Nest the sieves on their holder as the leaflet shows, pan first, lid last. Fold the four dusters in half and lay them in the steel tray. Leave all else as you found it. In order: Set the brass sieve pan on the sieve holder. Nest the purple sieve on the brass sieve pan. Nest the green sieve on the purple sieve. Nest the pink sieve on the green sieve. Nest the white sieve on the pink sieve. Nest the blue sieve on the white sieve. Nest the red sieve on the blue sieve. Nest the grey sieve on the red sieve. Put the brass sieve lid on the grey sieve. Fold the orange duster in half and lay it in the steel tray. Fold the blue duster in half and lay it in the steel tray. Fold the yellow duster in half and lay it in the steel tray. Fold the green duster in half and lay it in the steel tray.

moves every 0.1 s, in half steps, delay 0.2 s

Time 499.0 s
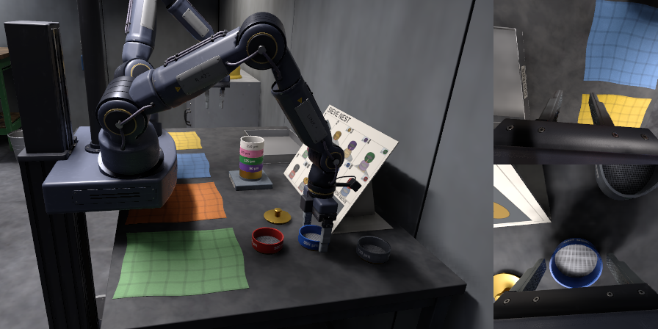C522 R550639459500600500522500403101e507516445 L471592615500600499403500478044e418480592

R498498500500500498460
R498498500500500498460
R498498500500500500460
hold
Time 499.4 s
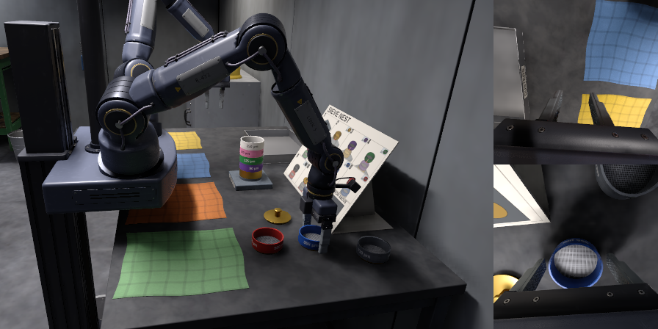C522 R549639459501600501522500403101e506516445 L471592615500600499403500478044e418480592

R498500500500500500465
hold
hold
hold
hold
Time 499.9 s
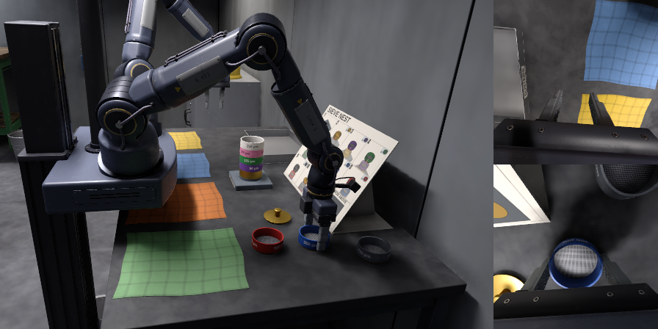C522 R549639459500600500522500403079e507516445 L471592615500600499403500478044e418480592

hold
R498486500
R498470500
R500450502
R497436505e475462491
R492422519
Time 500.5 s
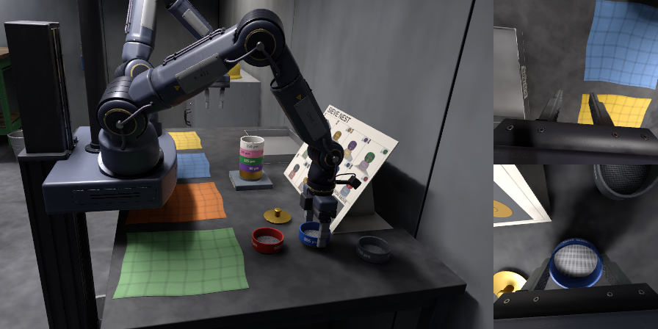C522 R549634460500600500522500403079e504512445 L471592615500600499403500478044e418480592

R482418535
R474426556
R469438569
R465452576
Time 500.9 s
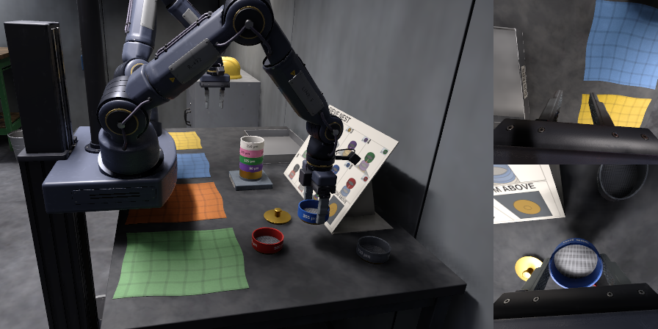C522 R546618467501600500522500403079e497501446 L471592615500600499403500478044e418480592

R464460582
R461464586
R461464584
R461464586
